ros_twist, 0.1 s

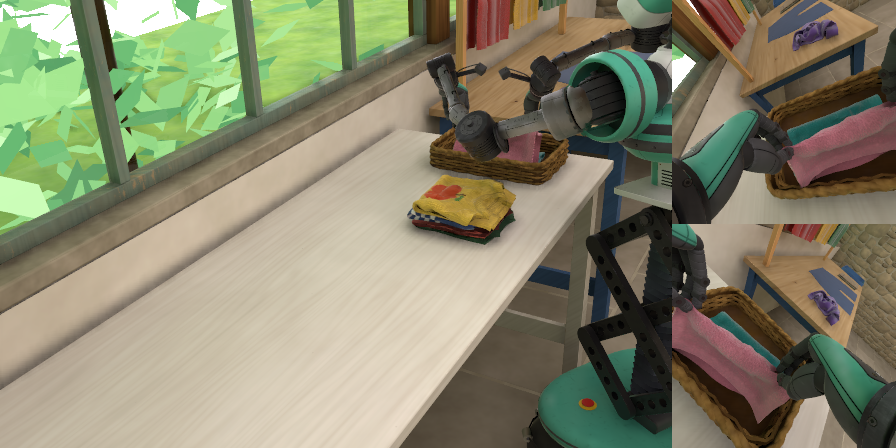R 476 62 134, 9 10 -99, 74 -67 1, 0, tips 13 44 122, 19 58 125, 3 60 126, -12 52 122, -27 53 110. L 616 182 140, -9 -10 -99, -70 71 -1, 0, tips 19 -45 122, 21 -59 126, 4 -53 124, -12 -50 122, -28 -52 109. Base. Camera -1109 1405 880, 81 -37 -45, -45 -89 -7

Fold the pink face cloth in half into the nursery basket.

right_twist: {linear: {x: -0.007, y: 0.011, z: 0.010}, angular: {x: 0.00, y: 0.00, z: 0.00}}
right_gripper: {position: 0.000}
right_thumb: {thumb_x: 0.000, thumb_y: 0.000, thumb_z: 0.000}
right_index: {index_x: 0.000, index_y: 0.000, index_z: 0.000}
right_middle: {middle_x: 0.000, middle_y: 0.000, middle_z: 0.000}
right_ring: {ring_x: 0.000, ring_y: 0.000, ring_z: 0.000}
right_little: {little_x: 0.000, little_y: 0.000, little_z: 0.000}
left_twist: {linear: {x: -0.007, y: 0.015, z: 0.010}, angular: {x: 0.00, y: 0.00, z: 0.00}}
left_gripper: {position: 0.000}
left_thumb: {thumb_x: 0.000, thumb_y: 0.000, thumb_z: 0.000}
left_index: {index_x: 0.000, index_y: 0.000, index_z: 0.000}
left_middle: {middle_x: 0.000, middle_y: 0.000, middle_z: 0.000}
left_ring: {ring_x: 0.000, ring_y: 0.000, ring_z: 0.000}
left_little: {little_x: 0.000, little_y: 0.000, little_z: 0.000}
cmd_vel: {linear: {x: 0.000, y: 0.000}, angular: {z: 0.00}}
